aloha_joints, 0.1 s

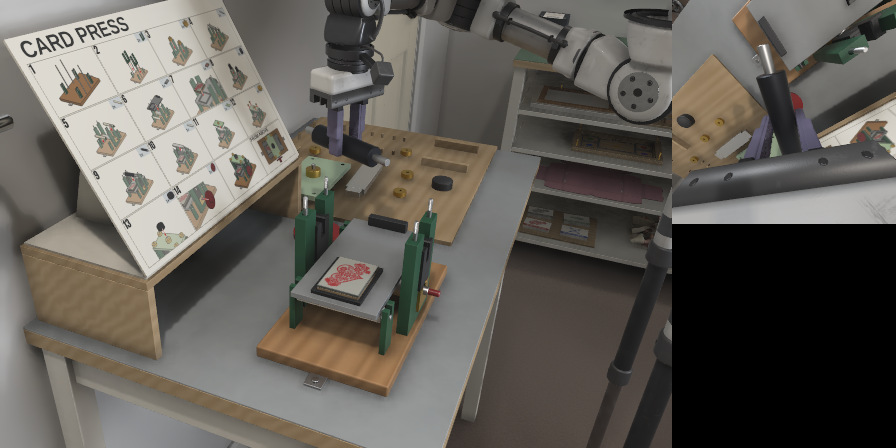R joints 23 102 -79 103 -76 98 -74, 664 241 190, 0 -1 -100, 42 91 0, 32. Torso joints 618. Base. Camera 357 1095 550, 30 -82 -48, -93 -37 4
[0.402, 1.775, -1.385, 1.791, -1.333, 1.708, -1.289, 0.29, 0.618, 0.000, 0.000, 0.000]

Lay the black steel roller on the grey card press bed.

[0.284, 1.799, -1.368, 1.764, -1.304, 1.723, -1.317, 0.16, 0.618, 0.000, 0.000, 0.000]
